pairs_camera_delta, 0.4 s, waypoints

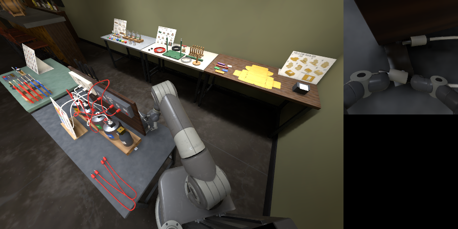R -206 108 1041, -42 76 49, -61 -64 47, 29, tips 0 -28 159, 30 105 172, 0 24 160, -30 95 176. Base. Camera 1668, 0 -64 -77

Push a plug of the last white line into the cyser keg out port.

position x=+87 y=+49 z=-41 rotation rx=-0.2 ry=+0.1 rz=-0.2 grip=-15 thumb thumb_x=+0 thumb_y=+15 thumb_z=-8 index index_x=+0 index_y=+2 index_z=-2 middle middle_x=+0 middle_y=-24 middle_z=-13 ring ring_x=+0 ring_y=+0 ring_z=+0
